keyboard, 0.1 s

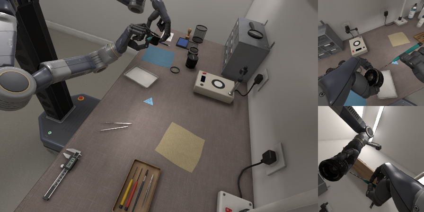R 25 332 631, 100 -1 3, -3 -93 38, 0, tips 18 35 107, 19 54 108, 7 45 64, -10 43 57, -22 42 52. L 37 376 735, -33 91 -27, -92 -25 30, 55, tips 17 -13 125, 23 -83 125, 6 -83 125, -10 -43 55, -22 -42 51. Camera 596, 12 75 65, 99 -16 0

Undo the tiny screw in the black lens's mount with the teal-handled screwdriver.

R> i1 e2 j6 L> x15
